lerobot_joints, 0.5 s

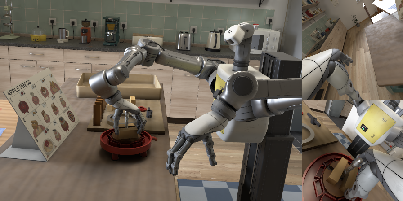R joints 110 11 -87 67 144 -102 -121, 517 122 104, 0 -1 -100, -96 -29 0, 73, tips 12 7 134, 25 96 136, 7 96 135, -11 90 131. L joints 75 146 -74 138 94 -51 38, 343 576 211, 0 0 -100, -94 -34 0, 104, tips 9 10 133, 25 -112 135, 6 -113 135, -11 -113 131. Torso joints 576. Camera 508 1340 625, -6 -95 -31, -100 4 6
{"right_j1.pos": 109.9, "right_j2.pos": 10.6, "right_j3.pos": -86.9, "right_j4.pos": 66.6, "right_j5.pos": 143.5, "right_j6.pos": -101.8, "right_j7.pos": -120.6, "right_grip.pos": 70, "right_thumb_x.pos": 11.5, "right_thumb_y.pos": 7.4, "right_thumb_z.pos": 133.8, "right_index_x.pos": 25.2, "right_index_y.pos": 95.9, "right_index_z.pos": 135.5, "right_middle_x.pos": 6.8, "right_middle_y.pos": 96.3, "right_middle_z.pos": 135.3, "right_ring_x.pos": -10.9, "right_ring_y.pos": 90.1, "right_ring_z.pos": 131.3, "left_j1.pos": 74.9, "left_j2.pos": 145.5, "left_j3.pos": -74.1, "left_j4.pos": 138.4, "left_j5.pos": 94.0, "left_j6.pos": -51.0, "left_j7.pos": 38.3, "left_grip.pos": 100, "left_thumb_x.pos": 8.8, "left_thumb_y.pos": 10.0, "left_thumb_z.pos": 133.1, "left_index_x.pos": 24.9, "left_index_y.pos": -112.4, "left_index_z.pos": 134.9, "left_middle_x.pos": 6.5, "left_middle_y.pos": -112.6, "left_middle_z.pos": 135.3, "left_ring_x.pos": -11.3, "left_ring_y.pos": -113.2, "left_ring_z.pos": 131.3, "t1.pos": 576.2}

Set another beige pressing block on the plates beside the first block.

{"right_j1.pos": 109.8, "right_j2.pos": 10.4, "right_j3.pos": -87.1, "right_j4.pos": 66.7, "right_j5.pos": 143.2, "right_j6.pos": -101.7, "right_j7.pos": -120.4, "right_grip.pos": 71, "right_thumb_x.pos": 11.5, "right_thumb_y.pos": 6.2, "right_thumb_z.pos": 133.8, "right_index_x.pos": 26.0, "right_index_y.pos": 96.8, "right_index_z.pos": 135.6, "right_middle_x.pos": 7.0, "right_middle_y.pos": 97.3, "right_middle_z.pos": 135.2, "right_ring_x.pos": -11.0, "right_ring_y.pos": 89.9, "right_ring_z.pos": 131.3, "left_j1.pos": 74.9, "left_j2.pos": 145.5, "left_j3.pos": -74.1, "left_j4.pos": 138.4, "left_j5.pos": 94.0, "left_j6.pos": -51.0, "left_j7.pos": 38.3, "left_grip.pos": 100, "left_thumb_x.pos": 8.8, "left_thumb_y.pos": 10.0, "left_thumb_z.pos": 133.1, "left_index_x.pos": 24.9, "left_index_y.pos": -112.4, "left_index_z.pos": 134.9, "left_middle_x.pos": 6.5, "left_middle_y.pos": -112.6, "left_middle_z.pos": 135.3, "left_ring_x.pos": -11.3, "left_ring_y.pos": -113.2, "left_ring_z.pos": 131.3, "t1.pos": 576.2}
